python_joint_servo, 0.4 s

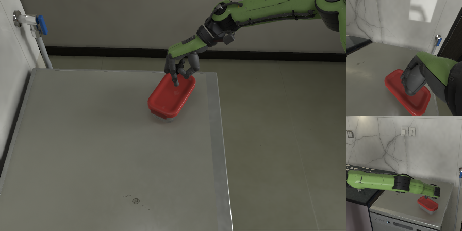R joints -41 96 67 42 116, 440 -546 122, 12 46 -88, 99 -6 11, 0, tips 21 44 80, 17 48 124, 6 44 75, -10 40 66. Torso joints 726. Camera 485 77 868, -4 -56 -83, -100 1 4
arm.servo_j([-0.710, 1.669, 1.178, 0.734, 2.021])
arm.gripper.move(0.000)
arm.move_thumb(0.021, 0.044, 0.080)
arm.move_index(0.017, 0.048, 0.124)
arm.move_middle(0.006, 0.044, 0.075)
arm.move_ring(-0.010, 0.040, 0.066)
torso.move(0.726)

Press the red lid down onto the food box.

arm.servo_j([-0.709, 1.694, 1.081, 1.086, 2.101])
arm.move_middle(0.006, 0.043, 0.075)
